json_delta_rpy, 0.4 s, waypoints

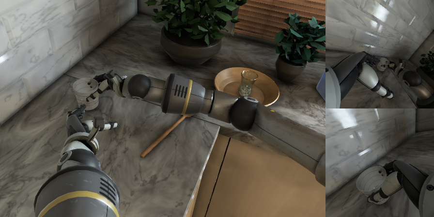R 954 -336 58, 73 44 -52, 50 -87 -3, 67, tips 12 -2 105, 17 78 105, 3 77 105, -10 74 103, -23 76 91. L 790 -146 176, -8 -91 -40, -100 9 -1, 81, tips 12 10 103, 18 -87 105, 3 -89 105, -11 -90 102, -23 -87 86. Camera 478 251 657, 26 -69 -67, -92 -40 5

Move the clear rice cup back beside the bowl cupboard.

{"right": {"position": {"x": -0.2, "y": 0.0, "z": 0.3}, "grip": 0.84, "thumb": {"thumb_x": 0.0, "thumb_y": -1.0, "thumb_z": 0.0}, "index": {"index_x": 0.0, "index_y": 1.1, "index_z": 0.0}, "middle": {"middle_x": 0.0, "middle_y": 1.1, "middle_z": 0.0}, "ring": {"ring_x": -0.1, "ring_y": 0.6, "ring_z": 0.0}, "little": {"little_x": 0.0, "little_y": 0.1, "little_z": 0.0}}, "left": {"position": {"x": 0.0, "y": 0.1, "z": 0.1}, "thumb": {"thumb_x": 0.1, "thumb_y": 0.1, "thumb_z": 0.0}, "index": {"index_x": 0.0, "index_y": -0.9, "index_z": -0.3}, "middle": {"middle_x": 0.0, "middle_y": -0.2, "middle_z": 0.0}, "ring": {"ring_x": 0.1, "ring_y": 0.7, "ring_z": 0.0}, "little": {"little_x": -0.3, "little_y": -0.7, "little_z": -0.8}}}
